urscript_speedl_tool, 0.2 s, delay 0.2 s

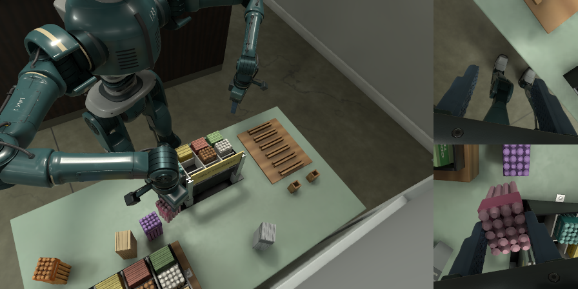R -59 708 268, 0 100 0, -75 1 67, 42. L 171 837 749, 0 100 1, -39 1 -92, 60. Base. Camera 957, 9 83 54, 99 -10 0

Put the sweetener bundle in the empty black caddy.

speedl(in_tool([-0.163, 0.154, -0.005, 0.01, -0.03, 0.31]), a=5) # right
rq_move(170) # right
speedl(in_tool([0.000, 0.000, 0.000, 0.00, 0.00, 0.00]), a=5) # left
rq_move(115) # left
set_base([0.000, 0.000, 0.00])
